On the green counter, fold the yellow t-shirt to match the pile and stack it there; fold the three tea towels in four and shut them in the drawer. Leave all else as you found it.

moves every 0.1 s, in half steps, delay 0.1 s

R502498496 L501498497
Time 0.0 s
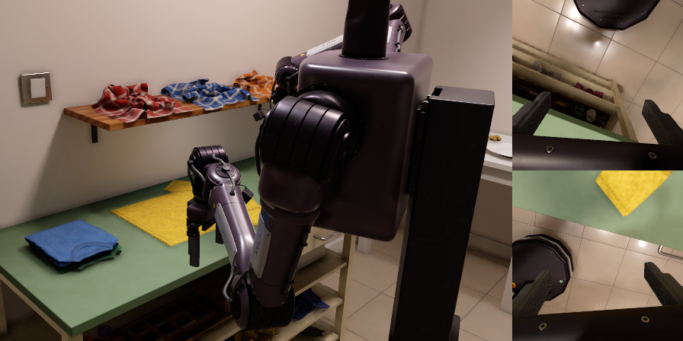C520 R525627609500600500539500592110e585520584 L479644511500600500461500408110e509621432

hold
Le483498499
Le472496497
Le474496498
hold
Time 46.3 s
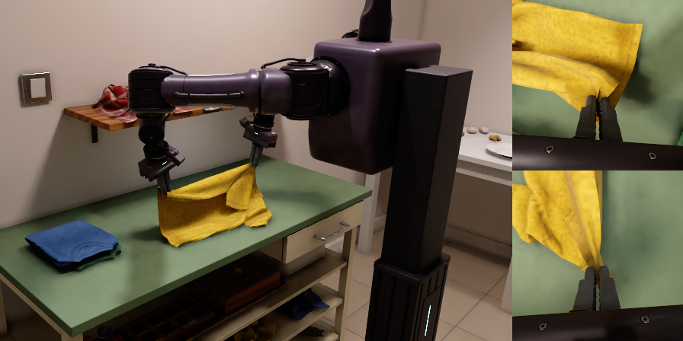C520 R503645671481598500428486568004e582541661 L440645603510594534434532432004e452553511

R478536522 L478536522502500506500
R480536520504500502500 L479534519500500507500
R480534518504500502500 L479532519
R480532518505500504500 L480532518501498504500
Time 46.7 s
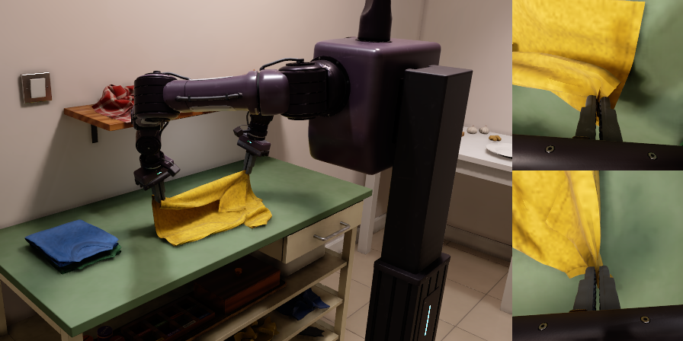C520 R498654676480598503428483568004e576547659 L435654608506594534433529432004e453558519

R480532518506500506500 L482532517
R482530517507500507500 L482532517501500504500
R484530515505502508500 L482530517501500504500
R484530515504502507500 L484528515501498504500
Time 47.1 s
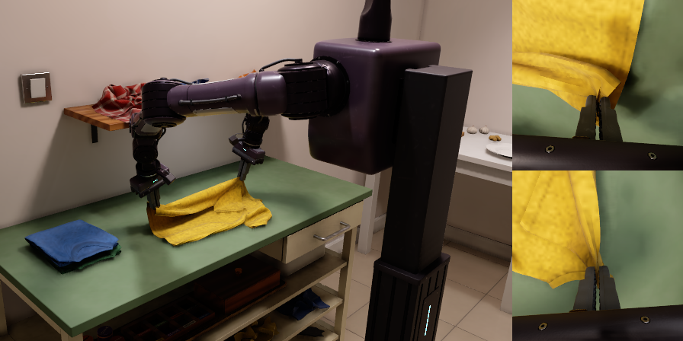C520 R493662681477597507429478567004e571553657 L430661613504594534432528432004e455562526

R484528515504500507500 L484528515
R485526514506500506500 L485528514501500504500
R485524514507500507500 L487524513501500504500
R489522512505500508500 L488522510501500504500
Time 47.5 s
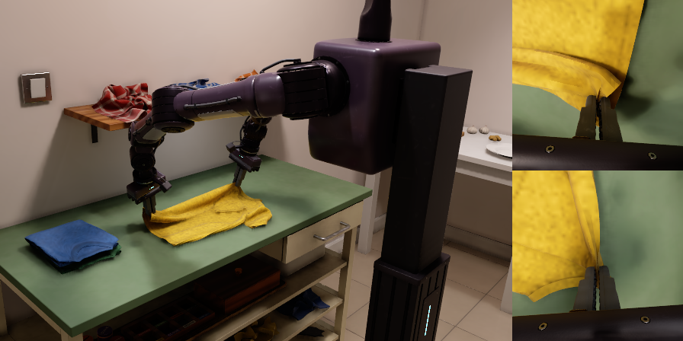C520 R489669684472596510431473567004e568559655 L426668617502594534432526431004e459567534

R489520509504500507500 L488520508501498504500
R489516509 L491518508
R491516508 L493518507
R492516505 L493516504
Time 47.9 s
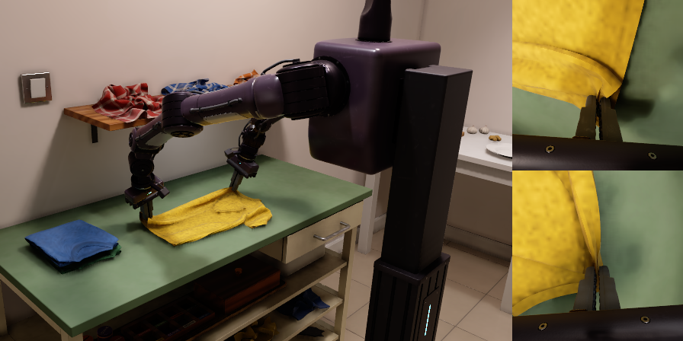C520 R486673687469594513432468566004e566564652 L423674620499594535432525431004e464571541

R494514506 L495512503
R496510505 L497506502e539522541
R498506501 L500502500e533518531
hold
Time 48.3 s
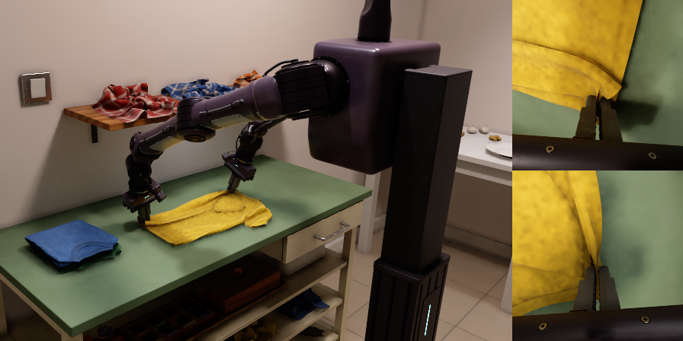C520 R484677689468594513432468566004e562569649 L421677622499594535432525431004e471576549

hold
hold
L506496494
hold
R505498497
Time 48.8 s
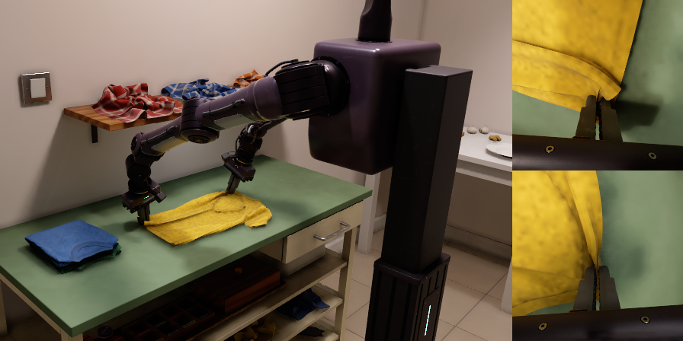C520 R484677689468594513432468566004e561569648 L420677622499594535432525431004e472577550

hold
hold
R503498498500500500510 L505496489500500500510
R505498497500500500518 L504496488500500500518
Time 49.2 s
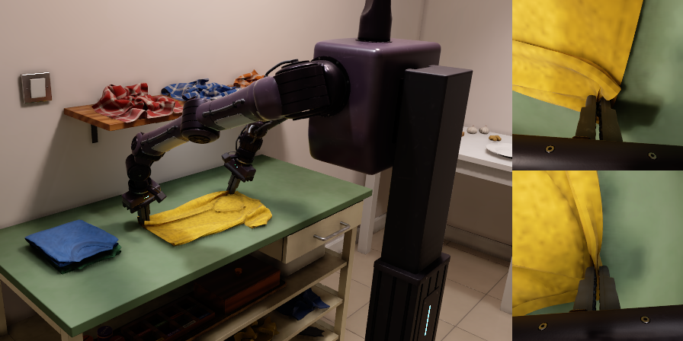C520 R484677689468594513432468566004e561569648 L421678622499594534432525431004e472577550

R505496497 L502494484
R503494498501500502519 L502494484500500500519
R502494499 L500494486
R502494499 L503494486
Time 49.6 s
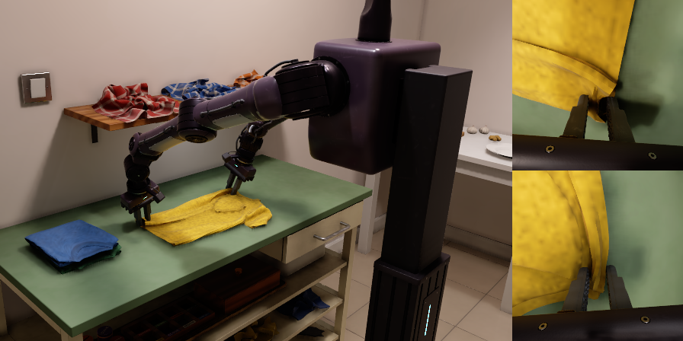C520 R484677689468594513432468566023e562569649 L420677620499594534432525431023e470576549

R500494500 L503494486
R498492501 L502494484
R497492502 L500494481
R495490503 L497494478
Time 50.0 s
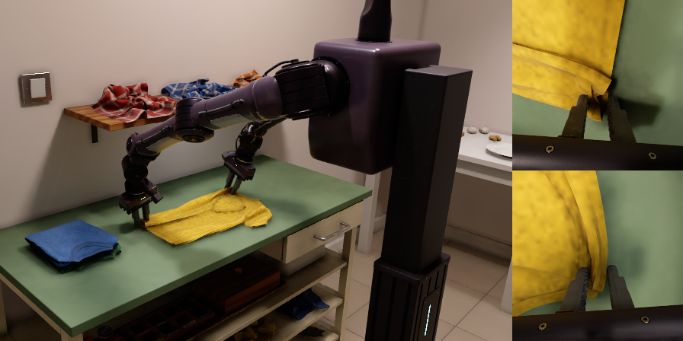C520 R483677690468594513432468566023e562569649 L419677619499594534432525431023e469575546

R493490504 L495494474
R493488504 L492492474
R498488504 L495490477
R501486502 L500488481
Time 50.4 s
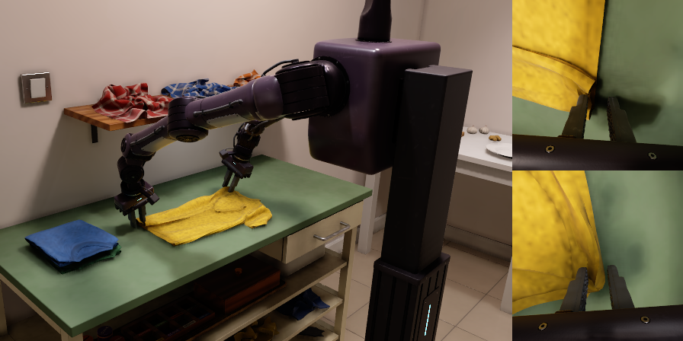C520 R481675692468594513432468566023e559569647 L416676614499594534432525431023e465574542

R506480498 L505482482
R510474493 L511474483
R512468490 L516466485
R515468486 L516464485
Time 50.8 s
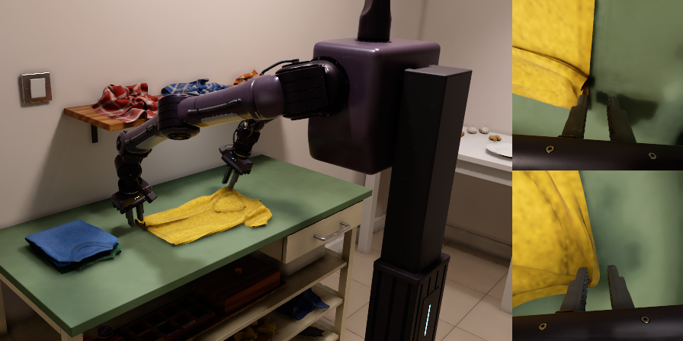C520 R481671692468594513432467566023e561566649 L416673611499594535432525431023e461571535

R514472488 L513468487
R511480491 L511478491
R507490496 L507488496
hold
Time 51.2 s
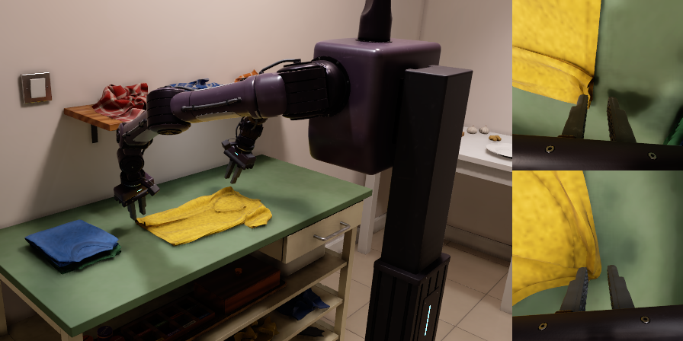C520 R483666690468594513432467566023e566561653 L419667609499594535432525431023e457566528

hold
R503498498
R505496497499500498503 L503498498498504501503
R507496493498500497500 L507498496498516504500
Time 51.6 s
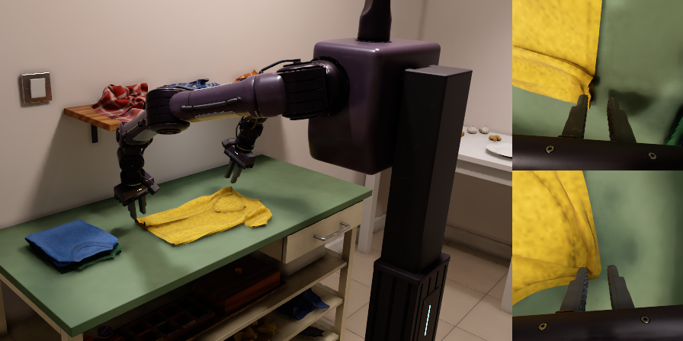C520 R483665690468594513432468566023e566561653 L419666609499594534432525431023e456566528

R508498487498500494504 L510496493496526505505
R513498480498500494500 L512496490494532506500
R519498471498500494500 L517496489494534506500
R525496465497500492500 L524496486494534506500e501484516
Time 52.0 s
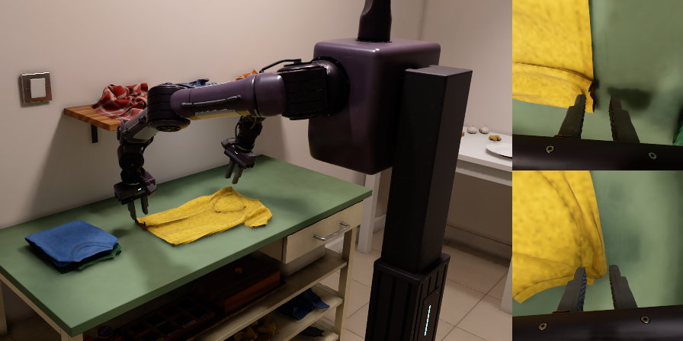C520 R485665687472595512431471566027e565560653 L420666608502595532420520443028e457565530

R529496460497500492504 L529494486494534506503
R531496453496500493500 L528494481493534507500
R534498446496500493500 L532496479493532504500
R535496444497500492500 L533496478493532504500
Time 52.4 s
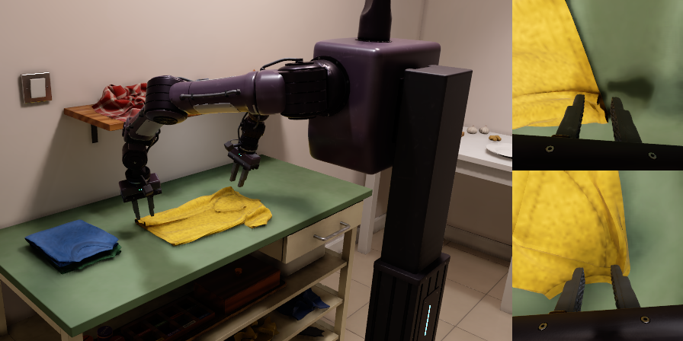C520 R490665679477597509429476567031e569557656 L425666605505596526407514465031e456560530

R537496440497500492503 L535494480494534506503
R538496437496500493500 L536494479494534506500
R539496436496500493500 L536494479494532506500
R538496434497500492500e507494503 L538494477493532504500
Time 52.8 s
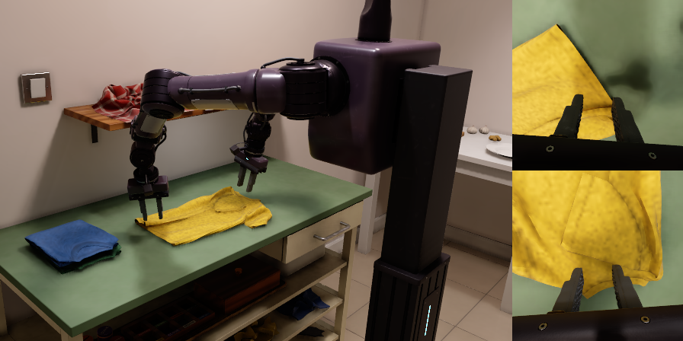C520 R498664666482598507428482567034e574555658 L432665601507598520401509490034e455556528

R539496436497500492503e501494502 L536492479493534504504
R538496437497500492500e503494501 L536494479493534507500
R537496440497500492500e500498500 L535494480493534507500
R534496442496500493500 L533494481494534506500
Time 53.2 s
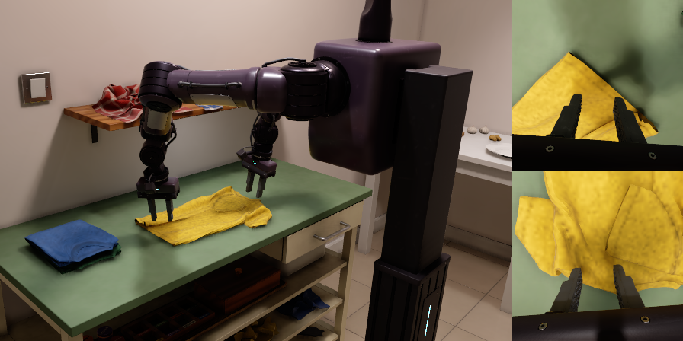C520 R506664652487599505427487568037e576553659 L440664596507599514401505515038e454552527

R534498446496500493504 L530496480493532504503e501500504
R530496451497500492500 L527494482493532504500
R528496455497500492500 L525496484494534506500
R522496461496500493500 L520496487494534506500
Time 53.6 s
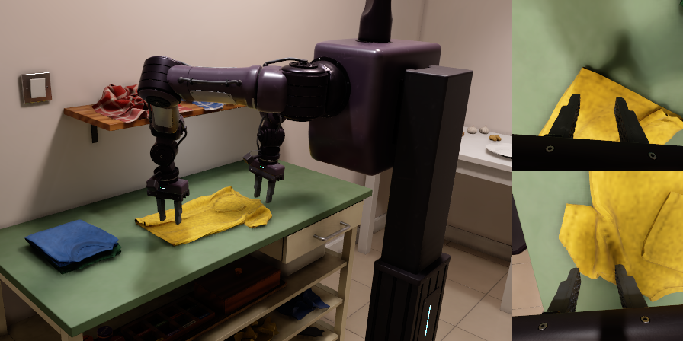C520 R513663640493600503427493568041e577553659 L446663592505600507408502539041e454550527

R521498470497500492503 L517498489494534506503
R516498477497500492500 L512496492494532506500
R510498486497500495500 L507496493493530504500e503506515
R504500492498500497500 L505498497495520503500
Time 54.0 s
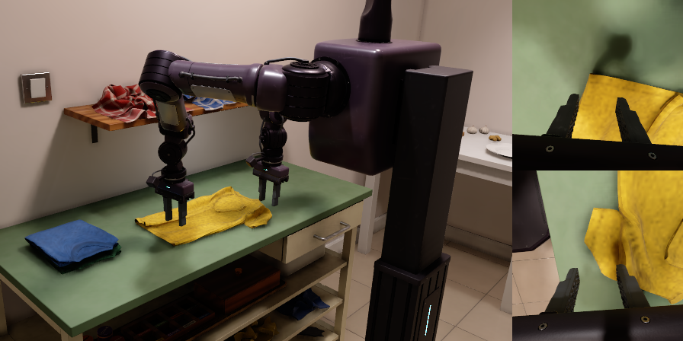C520 R517663633498600501427498568044e576554659 L450663590502600502421500562044e455547529

hold
R502498499
hold
hold
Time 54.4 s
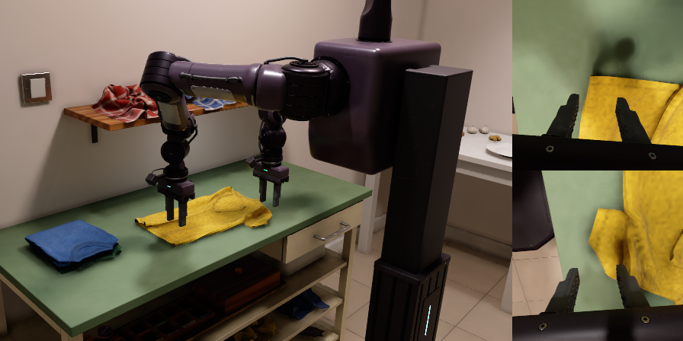C520 R517663633500600500427500568044e575554659 L450663590500600500427500568044e455548530

hold
hold
R500500500
hold
hold
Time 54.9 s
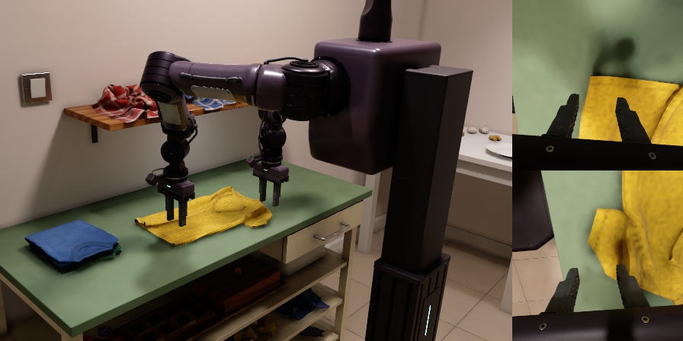C520 R517663633500600500427500568044e575554659 L450662590500600500427500568044e455548530

hold
R501502497501500502500 L502502499500500500494
R499506496504500502500 L502508499500500500488
R497514492504500502500 L502514499
R495520492502500503500 L501520502500500500482
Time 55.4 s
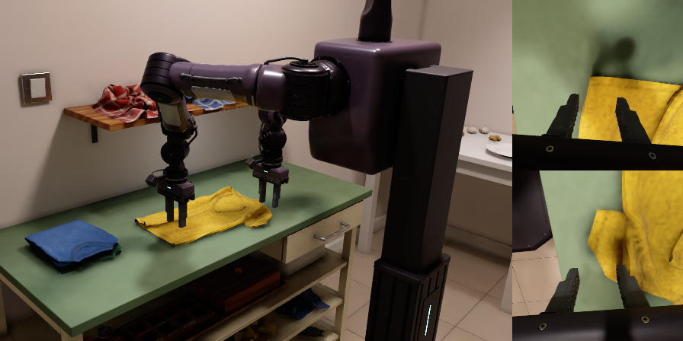C520 R517664632499600501427498568044e575554658 L450664590500600500427500568044e455549530

R493526490502500503500 L501526502
R493528490503500505500e482512490 L501528502501500502492
R493528490503500505500e481516489 L500530500
R493528490505500504500e483520489 L500528500500500500494
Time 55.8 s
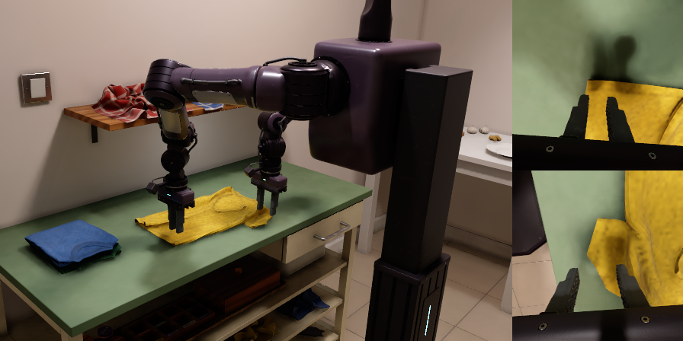C520 R515670630496600503427495568044e572557657 L450670591500600500427500568020e456553532

R497526492 L501524502
R498522497502500503500 L503520501
R501520497 L502518499
R501516497 L502516499
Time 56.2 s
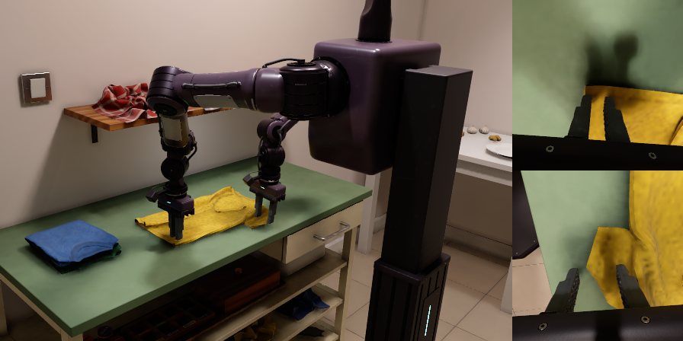C520 R514676629494600505427492568044e570561655 L450676591500600500427501568014e457557534

R500514500 L502512499
R502514499 L503512498
R502510499 L502510499
R502506499
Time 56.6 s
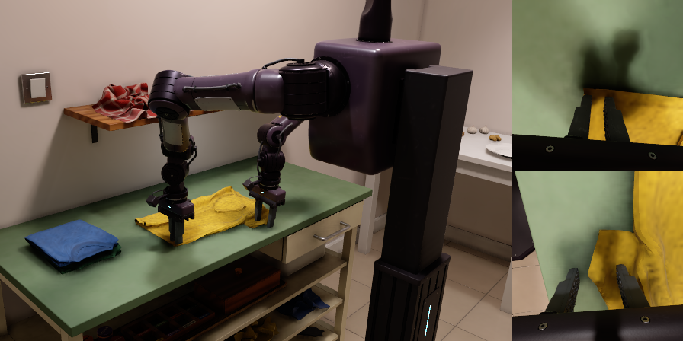C520 R514679629494600505427492568044e569563655 L450679591500600500427500568014e458559535

R502504499 L501502497
hold
hold
hold
hold
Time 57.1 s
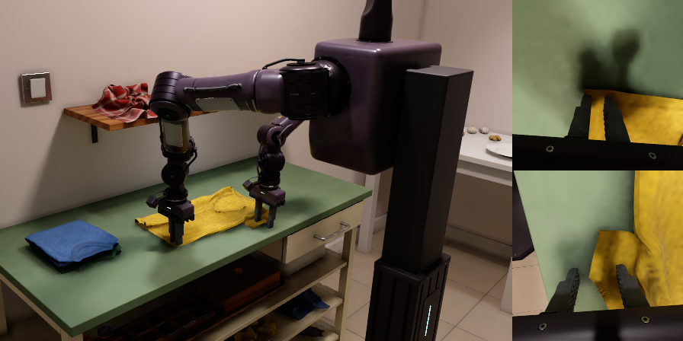C520 R514680629494600505427492568044e569564654 L450679591500600500427500568014e458560535

R500504500501500502494 L500500500
R498504501502500503491 L498500501
R498504504 L495500503
R496504505502500503487 L493500507
R493504507 L492500510
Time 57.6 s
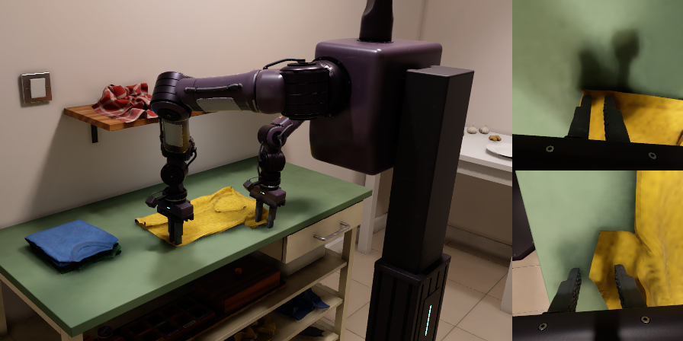C520 R514680629493600506427491568033e569564654 L449679592500600500427500568014e458560536

R498504504502500503495 L489498512
R496504505503500505500 L487500513
R498504504505500504496 L486500512
R496504505505500504500 L487498513
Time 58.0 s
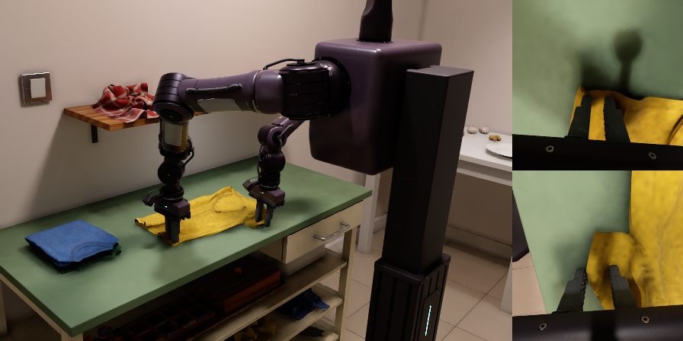C520 R513680630491599507427489567024e569564655 L446679594501600500427501568014e459561538

R498504504503500505496 L485500514e511516509
R496504505504500507500 L485500514
R496504505506500506496 L486500512
L486498512
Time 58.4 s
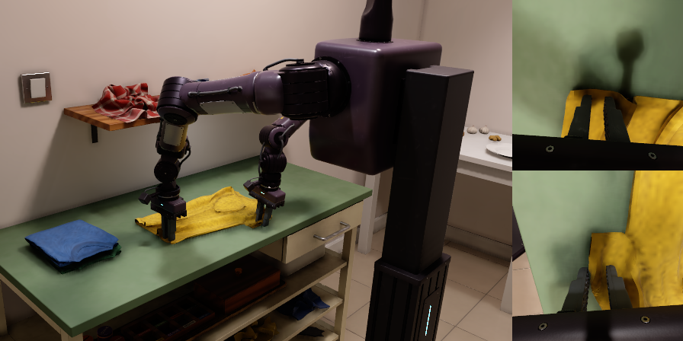C520 R512679630488599510427484567016e569564655 L443679597501600500427501568014e461563541

R496504505502500503492 L488498510
R494504509501500502492 L489500509
R496504508500500500495 L493500507
L496500505
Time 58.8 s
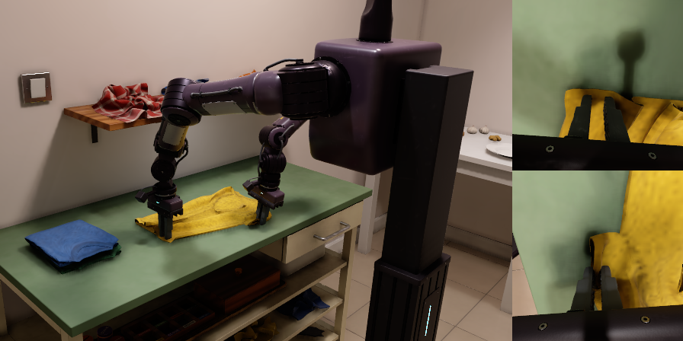C520 R511679632487599511428483567004e569564655 L440679600500600500427501568014e463564544

L497500502
hold
hold
R501504502
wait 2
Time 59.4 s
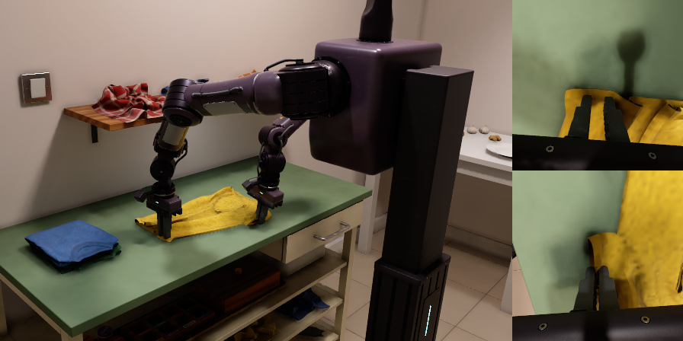C520 R511679632487598511428483567003e569564655 L440679600500600500427500568014e464565545

L498500501
L498500504
L494500506
L491498508
L489498509
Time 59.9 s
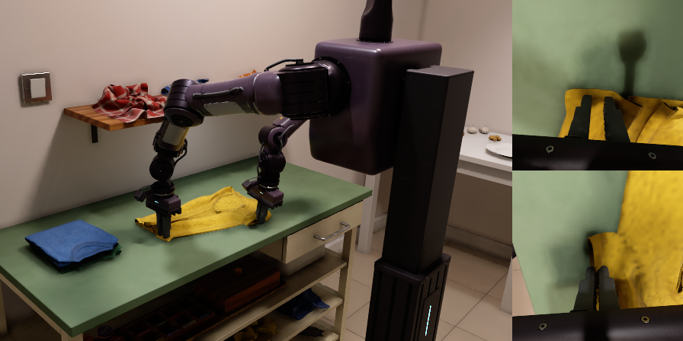C520 R511679632487598511428483567003e569564655 L439679601500600500427500568014e465565546

L488500510
L486500512
L486498512
L489500509e527524523
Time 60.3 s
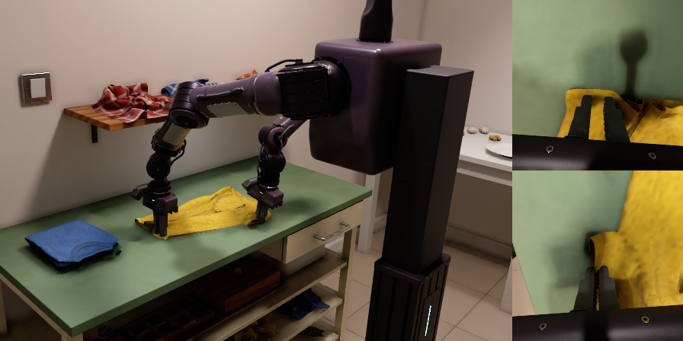C520 R511679632487598511428483567003e569564655 L436679604501600500427501568014e468568549

L491500508e530528521
L494498506e525520517
L497498502e519512511
Le513510508
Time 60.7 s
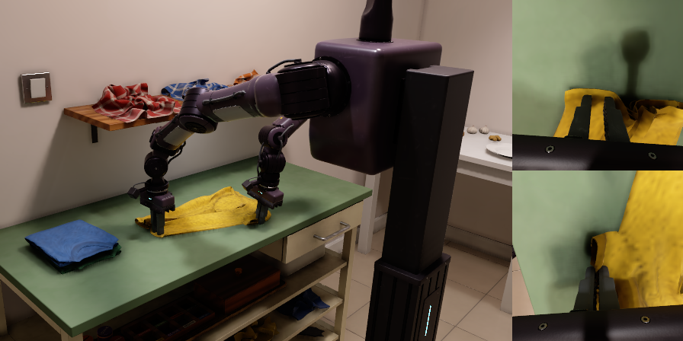C520 R511679632487598511428483567003e569564655 L434679606501600500427501568014e472571553

hold
hold
hold
L502492496501500502500
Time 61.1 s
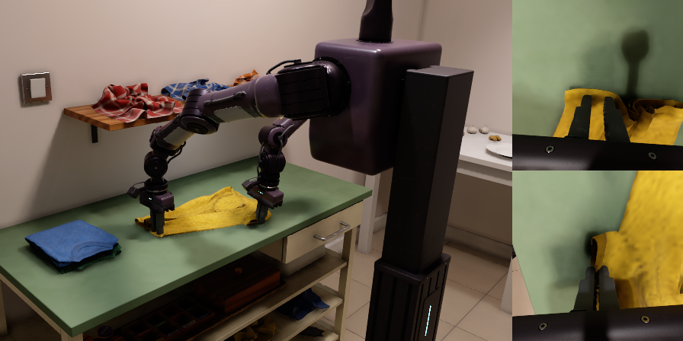C520 R511679632487598511428483567003e569564655 L433679607500600500427500568014e473572554

L502484496502500503500
L501480494504500502500
L504482495504500502507
L508488495
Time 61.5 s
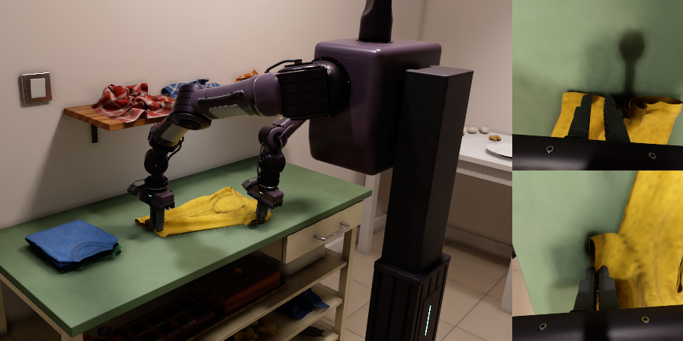C520 R510679632487598511428483567003e569564655 L433676606499600502427498568014e468568550

L513496491501500502515
L517500489502500503500
L518498488502500503522
L520498487
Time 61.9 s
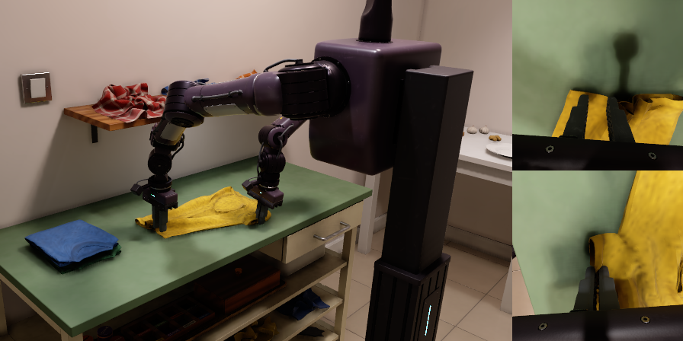C520 R511679632487598511428483567003e569564655 L436676605497600503427495568028e464566545

L520500487503500501508
L517500489504500502500
L512500492502500503500
L507504496
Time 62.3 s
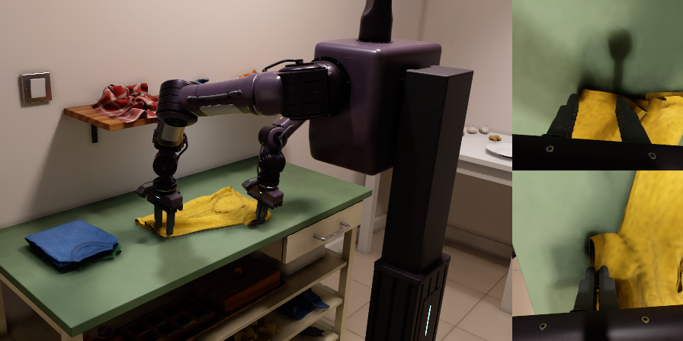C520 R511679632487598511428483567003e569564655 L439676602495600505427493568044e461564539

L503508498
L502512499
L502516499
L502514499
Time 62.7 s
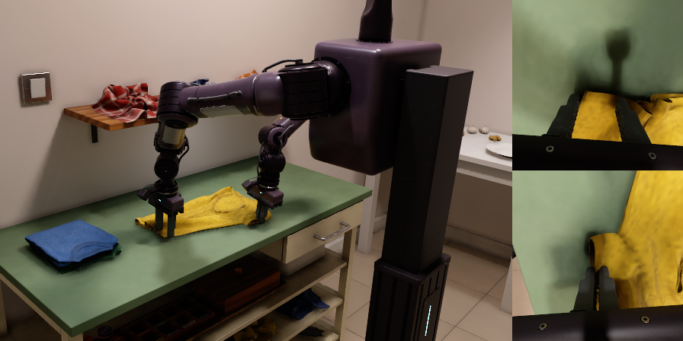C520 R511679632487598511428483567003e569564655 L439678602495600505427492568044e461565539

L502508499
L502504499
hold
hold
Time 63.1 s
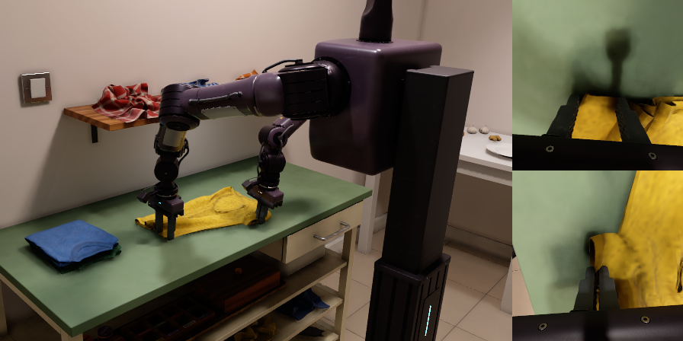C520 R511679632487598511428483567003e569564655 L439679602495600505427492568044e461567540

L500502500501500502496
L499502503501500502492
L498502504502500503500
L498502504504500502490
L496504505504500502500
L497502502502500503494
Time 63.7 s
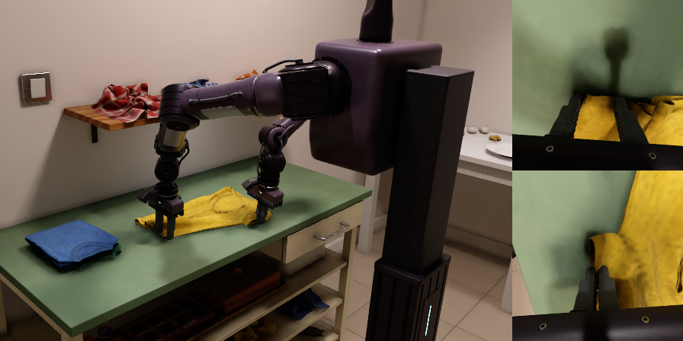C520 R511680632487598512428483567003e569564655 L439679603494600507427491568034e461567539

L495502503503500505500
L495502503503500505495
L495502503503498505500
L497502502503498505496
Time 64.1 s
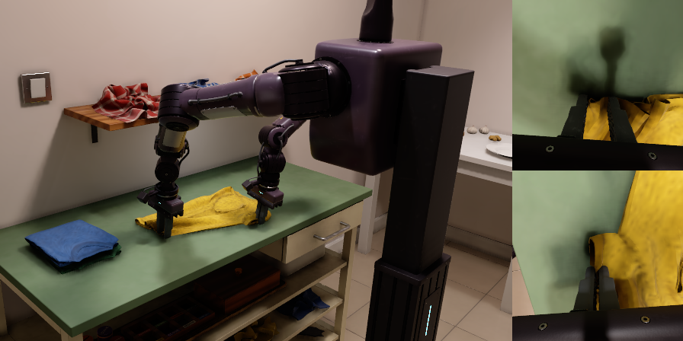C520 R511679632487598511428483567003e569564655 L438679603492599508428488568024e461567539

L495502503506500506500
L495502503506500506495
hold
L495502503501500502492
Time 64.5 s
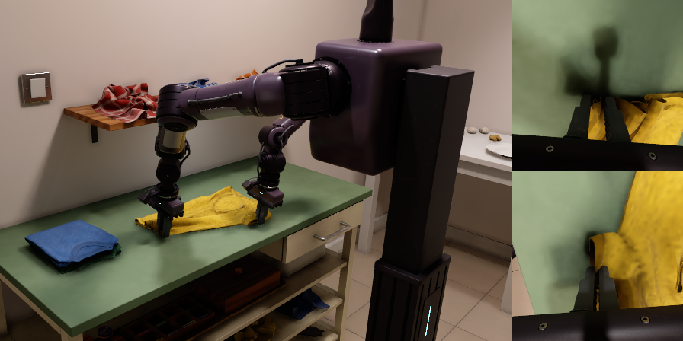C520 R511679632487598512428482567003e569564655 L438679604488599512428484567016e460567537

L493502507501500502492
L494502506501500502495
hold
L498500501500500500500
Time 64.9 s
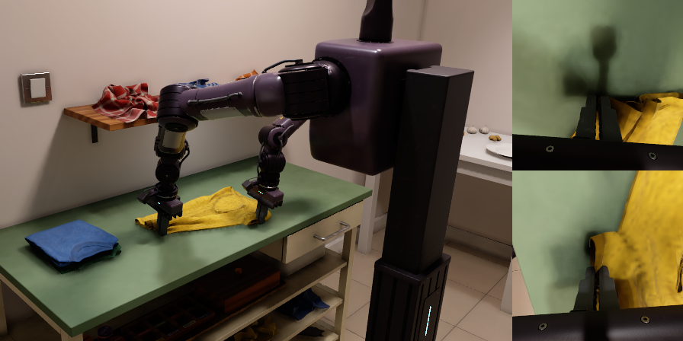C520 R511680632487598511428483567003e569564655 L436680605488599512428483567003e461567538

hold
hold
hold
R503500501 L501496497
